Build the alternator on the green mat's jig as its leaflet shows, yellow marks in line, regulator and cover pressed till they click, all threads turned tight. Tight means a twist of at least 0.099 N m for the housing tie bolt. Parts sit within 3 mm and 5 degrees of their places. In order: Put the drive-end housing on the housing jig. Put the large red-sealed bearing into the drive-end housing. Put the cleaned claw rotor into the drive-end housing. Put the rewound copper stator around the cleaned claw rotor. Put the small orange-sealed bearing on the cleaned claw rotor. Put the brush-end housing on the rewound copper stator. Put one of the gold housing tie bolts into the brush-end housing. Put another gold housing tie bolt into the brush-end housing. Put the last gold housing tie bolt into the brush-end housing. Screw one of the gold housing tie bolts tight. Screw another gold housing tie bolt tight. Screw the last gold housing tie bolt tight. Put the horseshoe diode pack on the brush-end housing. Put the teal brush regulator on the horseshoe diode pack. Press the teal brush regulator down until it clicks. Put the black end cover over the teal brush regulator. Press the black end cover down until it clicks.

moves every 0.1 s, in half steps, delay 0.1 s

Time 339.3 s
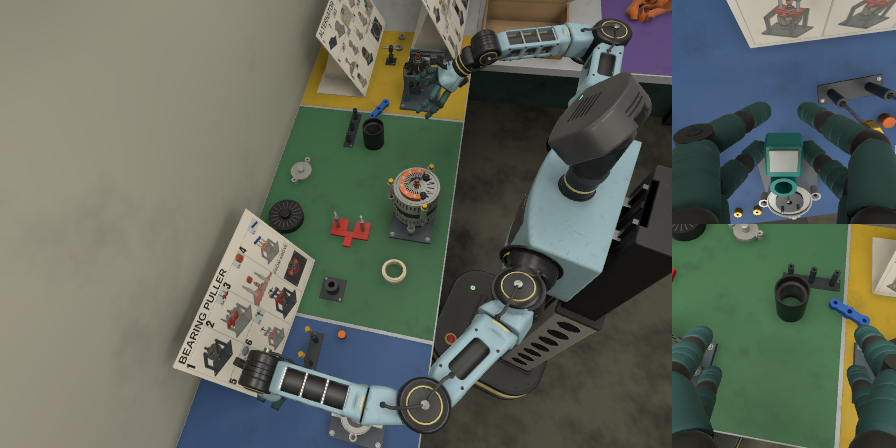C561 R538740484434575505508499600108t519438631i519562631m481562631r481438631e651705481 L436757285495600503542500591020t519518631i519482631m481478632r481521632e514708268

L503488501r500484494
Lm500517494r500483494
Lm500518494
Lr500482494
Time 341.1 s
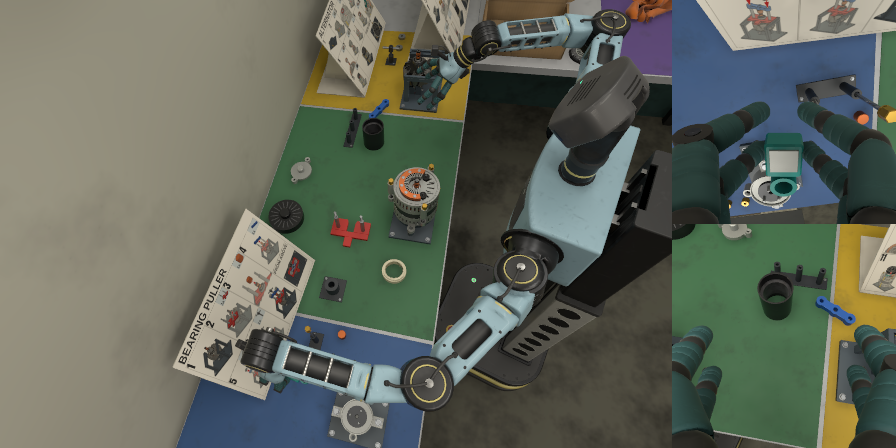C561 R540740493434575505507500600108t519438631i519562631m481562631r481438631e653705490 L439753294495600502542500591020t519518631i519482631m481479632r481521632e516707278

Lm500526489r500474490 B502493500
Lm500527489r500474489 B502494500
Lr500473489 B501495500
Lm500527488 B500497500
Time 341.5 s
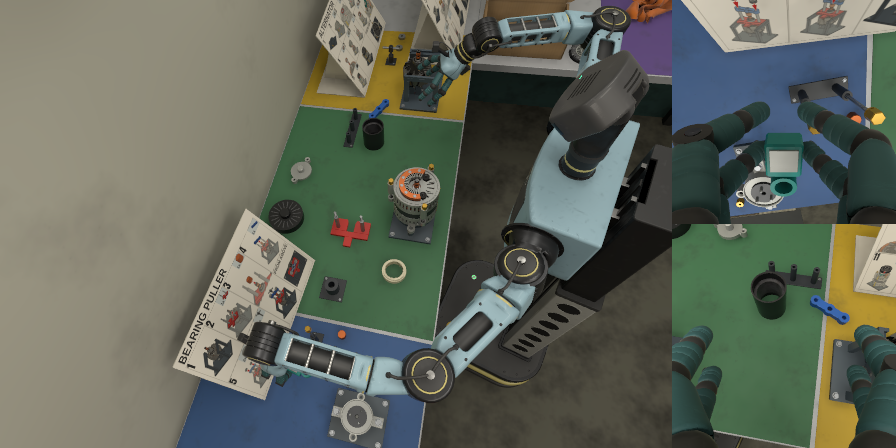C561 R541740496434575505507499600108t519438631i519562631m481562631r481438631e654705493 L439753297495600502542500591020t519518631i519482631m481479632r481521632e517707281

Lm500528488r500472488
B501499501
Lm500529487r500471488 B501498501
B501496500
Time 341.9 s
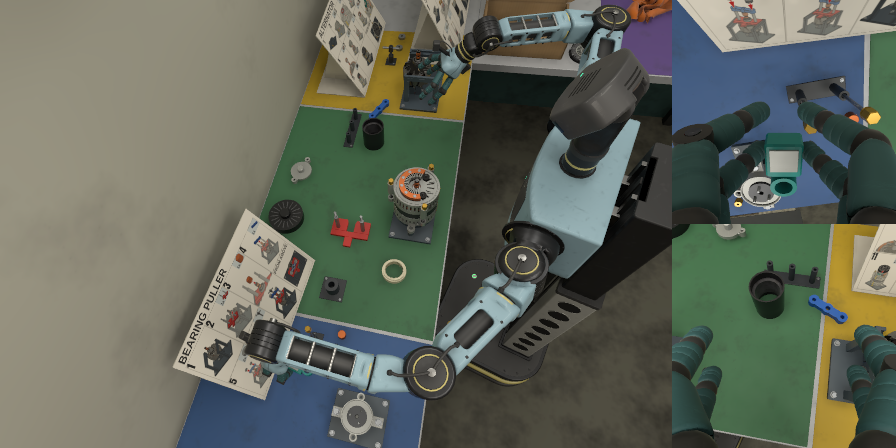C561 R541740496434575505507499600108t519438631i519562631m481562631r481438631e654705494 L440753298495600502542500591020t519518631i519482631m481479632r481521632e517707282

Lm500530487r500471487 B501495500
Lr500470487 B502493500
Lm500531486 B502492500
Lr500469486 B502491500
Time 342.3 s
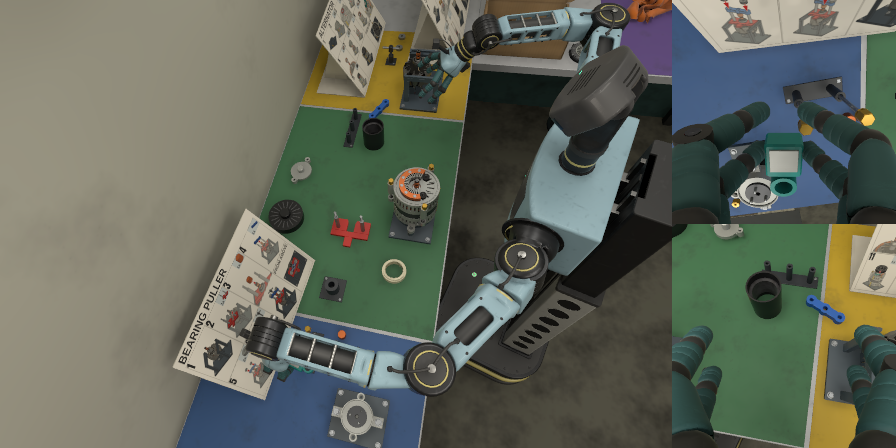C561 R542740499434575505507499600108t519438631i519562631m481562631r481438631e655705496 L440753300495600502542500591020t519518631i519482631m481479632r481521632e518707284

B502491500
Lm500532485r500468485 B503491500
B503491500
B502491501
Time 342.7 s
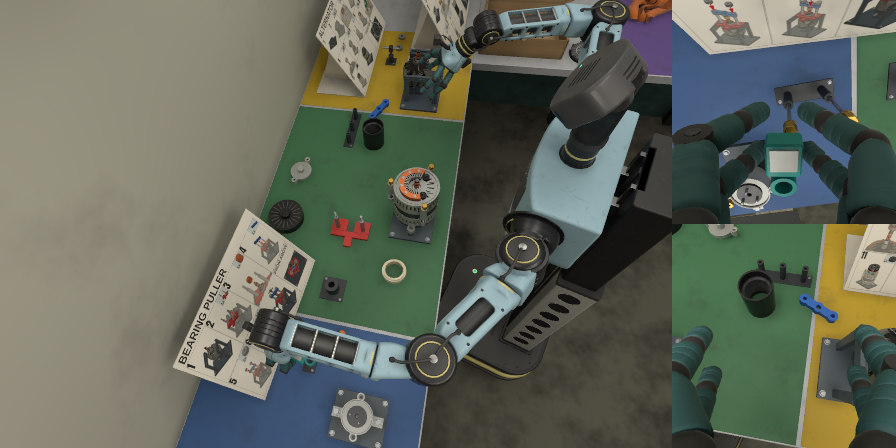C561 R543740503434575505507499600108t519438631i519562631m481562631r481438631e656705500 L441753304495600502542500591020t519518631i519482631m481479632r481521632e519707288

Lm500533484r500467484 B502491501
B502493500
Lm500534483r500466484 B502495500
Lr500466483 B501496500
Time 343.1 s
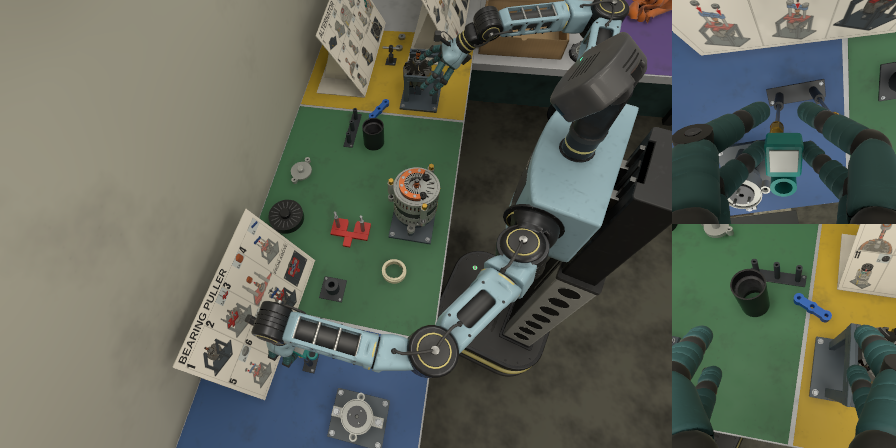C561 R543740506434575505507500600108t519438631i519562631m481562631r481438631e656705504 L443753307495600502542500591020t519518631i519482631m481479632r481521632e520707291

hold
Lm500535482r500465482
hold
Lm500536482r500464482
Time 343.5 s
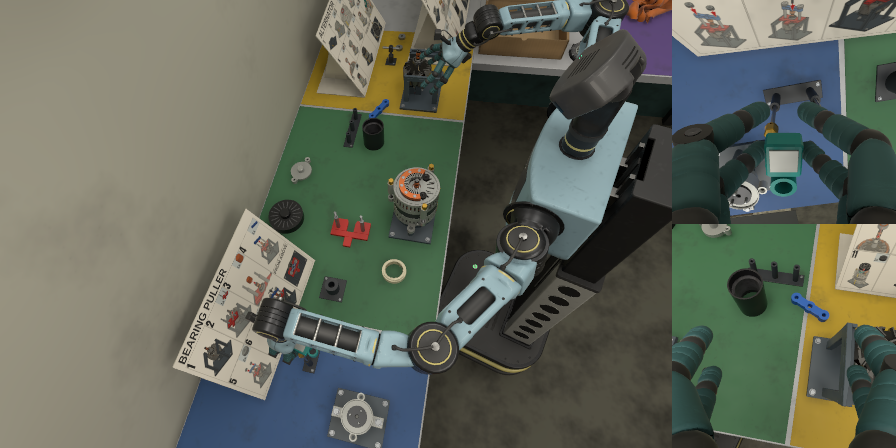C561 R544740507434575505507500600108t519438631i519562631m481562631r481438631e657705505 L443753308495600502542500591020t519518631i519482631m481479632r481521632e520707292

Lm500536481
Lr500464481
Lm500537481r500463481
Lm500537480
Lr500463480
Lm500538479r500462480
hold
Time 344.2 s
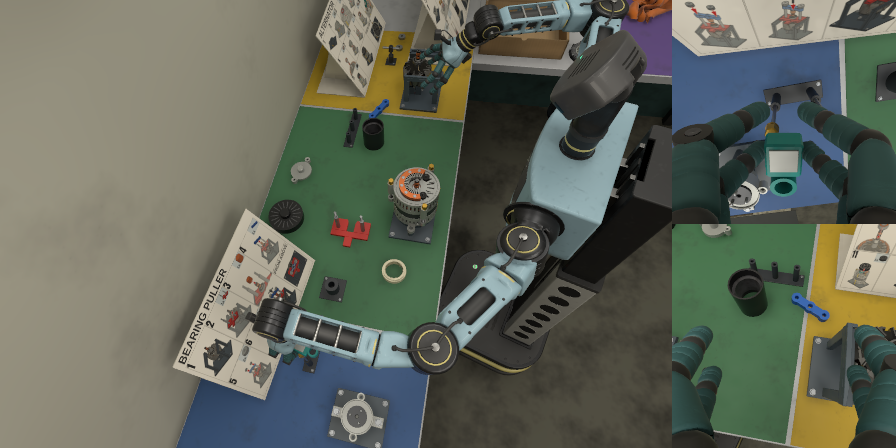C561 R544740507434575505507499600108t519438631i519562631m481562631r481438631e657705505 L443753308495600502542500591020t519518631i519482631m481479632r481521632e520707292

Lr500462479
Lm500539479
L506498504500502500500
L525496526500520500500m500539478
L551492551500542500500r500461478
L571490570500558500500
L579488578500564500500
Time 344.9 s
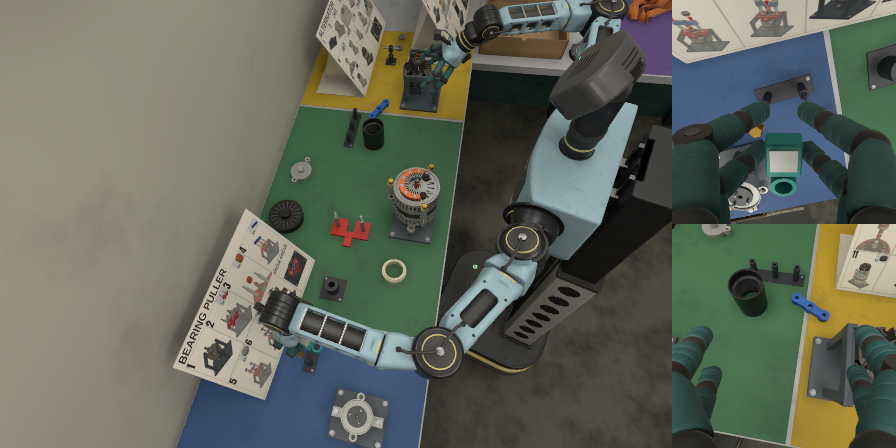C561 R543740507434575505507499600108t519438631i519562631m481562631r481438631e657705505 L447753313495600503555500584020t519518631i519481631m481479632r481521632e522707290

L581488581502566499500
L579490582501566497500
L579490582501566497500
L579490582501566497500
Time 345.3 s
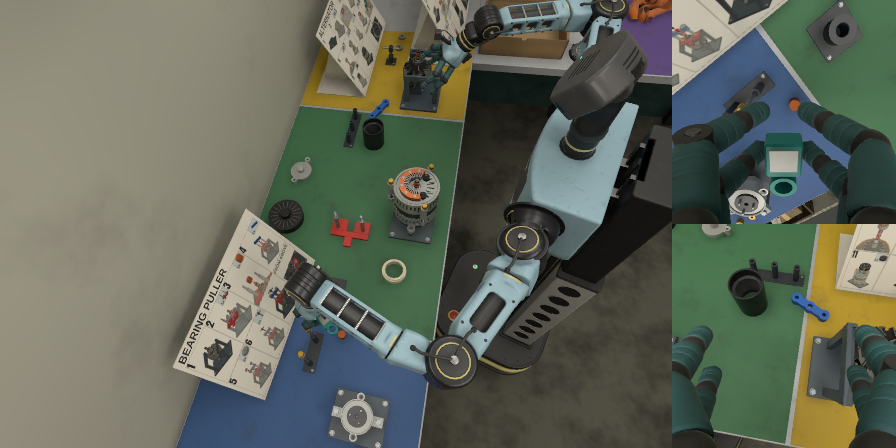C561 R544740507434575505507499600108t519438631i519562631m481562631r481438631e657705505 L461751328496600504583501556020t519518631i519481631m481479632r481521632e527706286

L581488581501568497500
L581490581501568497500
L581490581501568497500
L579490582501566497500
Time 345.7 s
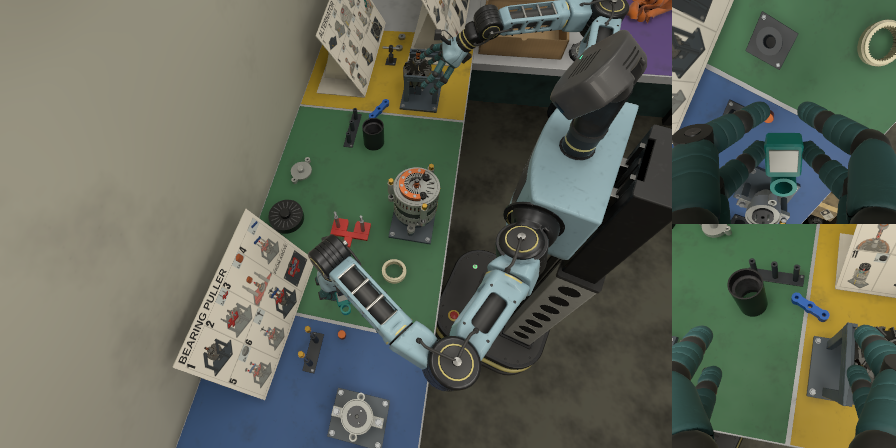C561 R544740507434575505507499600108t519438631i519562631m481562631r481438631e657705505 L474750342498600505598501520020t519518631i519481631m481479632r481521632e528705285

L579490582502566499500
L579490582502566499500
L579490582502568499500
L578488580501568497500e462504536
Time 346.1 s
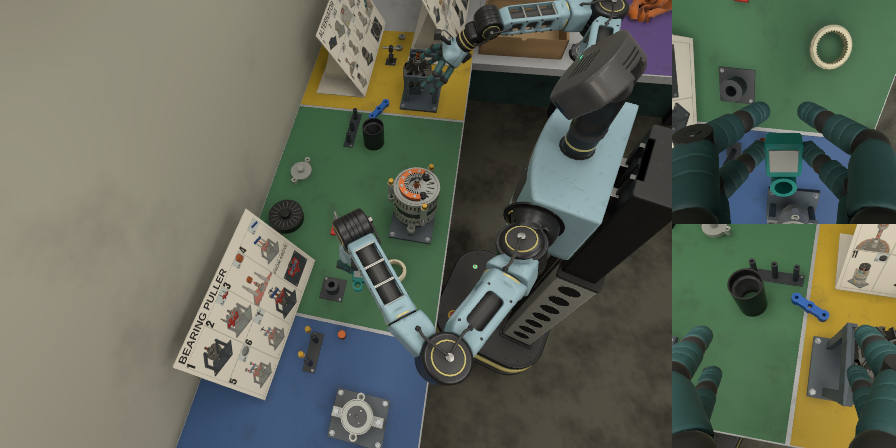C561 R544740507434575505507499600108t519438631i519562631m481562631r481438631e657705505 L487748356500600505598501480020t519518631i519481631m481479632r481521632e525706287

L578488580501568497500e458504542
L579490582501566497500e454506553
L579490582500566500500e450504559
L579490582500566500500e449508570
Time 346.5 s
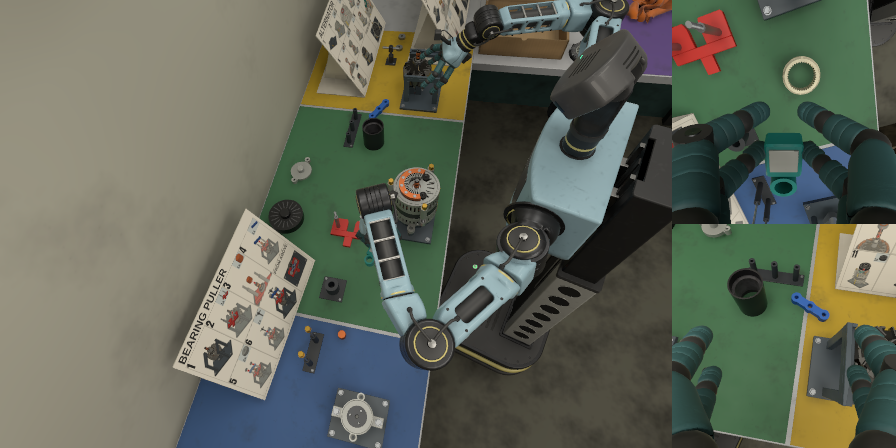C561 R544740507434575505507499600108t519438631i519562631m481562631r481438631e657705505 L501747371503600504583500443020t519518631i519481631m481479632r481521632e519707294

L578490580500566500500e450506577
L578490580502566499500
L578490580502566499500
L578490580502566499500
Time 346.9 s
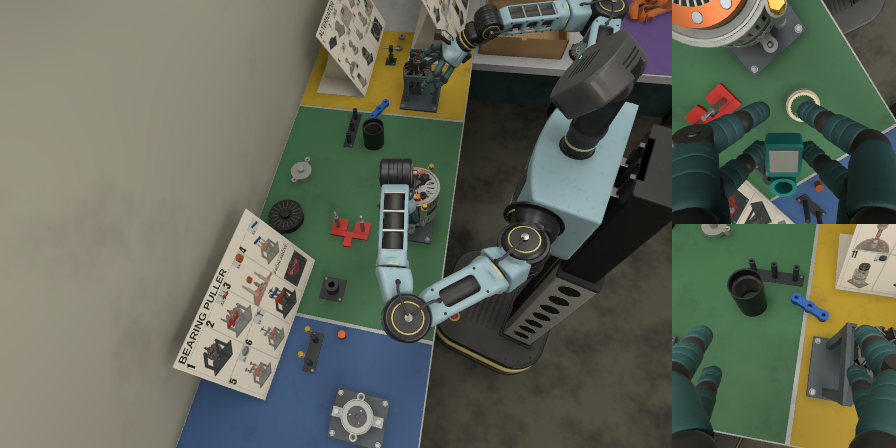C561 R544740507434575505507499600108t519438631i519562631m481562631r481438631e657705505 L514745385504600502554500416020t519518631i519481631m481479632r481521632e510708307

L578490580502566499500
L578490580502566499500
L580490580501566497500e481492615
Re498500501 L580492580502566499500e489474613
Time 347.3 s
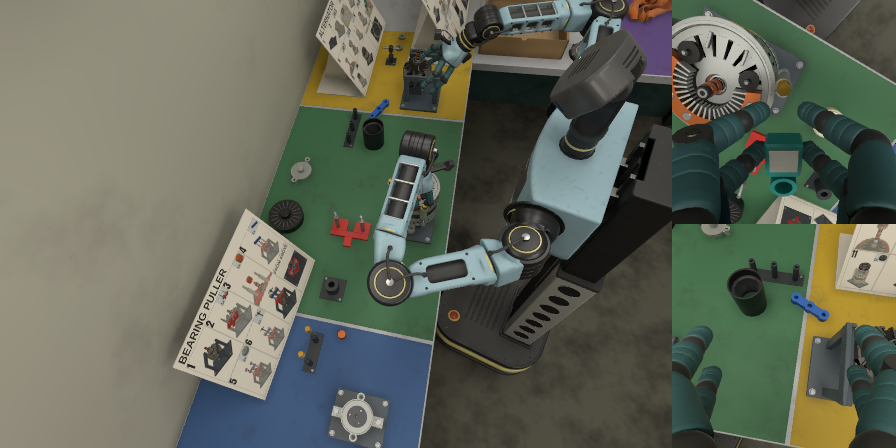C561 R544740508434575505507499600108t519438631i519562631m481562631r481438631e657705505 L527743399505600501517500401020t519518631i519481631m481479632r481521632e503709326

L573500576502562499500e497474605
L567508566500556500500e503486596
L546508545502538499500e507494565
L524506522502520499500
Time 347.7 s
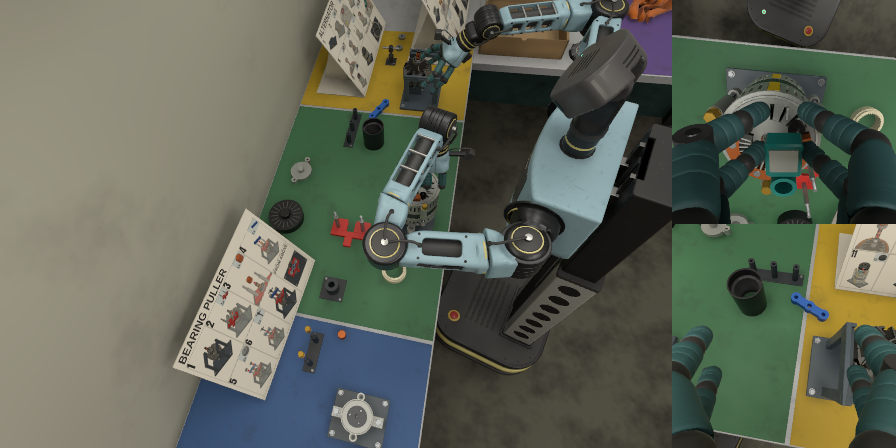C561 R544740508434575505507500600108t519438631i519562631m481562631r481438631e657705505 L539744412505600498481499402020t519518631i519481631m481479632r481521632e502705345

hold
hold
L500498496
hold
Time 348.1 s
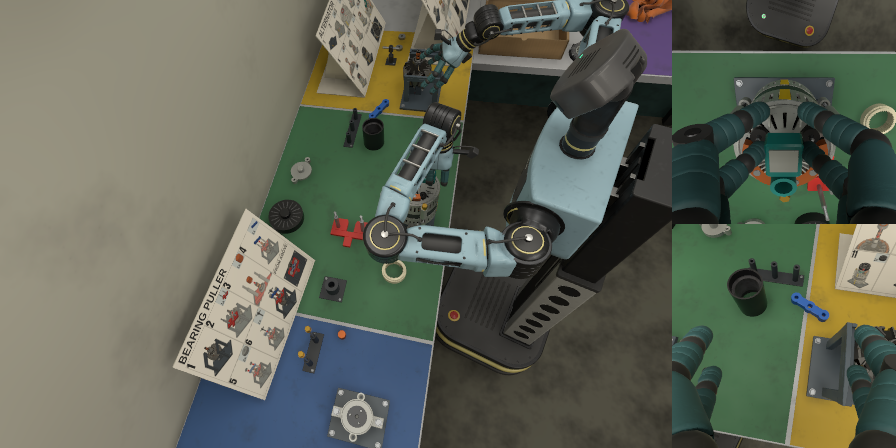C561 R544740507434575505507500600108t519438631i519562631m481562631r481438631e657705505 L541744414505600498475500403020t519518631i519481631m481479632r481521632e503705349

hold
hold
L500498496
hold
L500500496
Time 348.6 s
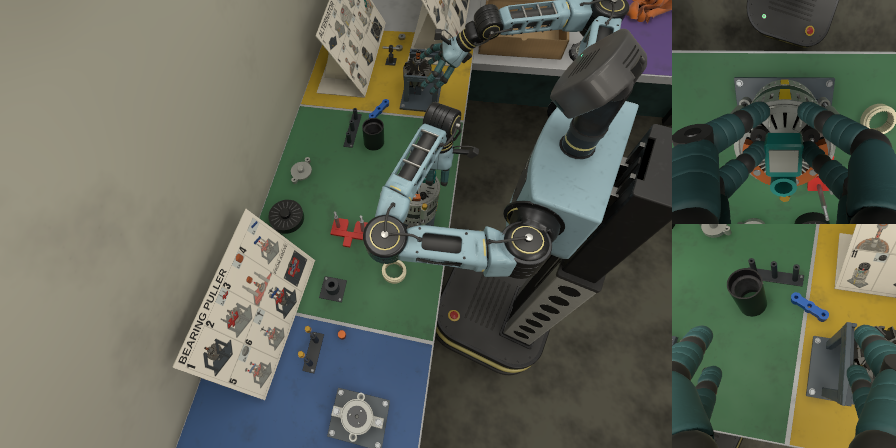C561 R544740508434575505507500600108t519438631i519562631m481562631r481438631e657705505 L541744414505600498476500403020t519518631i519481631m481479632r481521632e503705349

hold
hold
hold
L500502496503500505500
L500504496502500510500
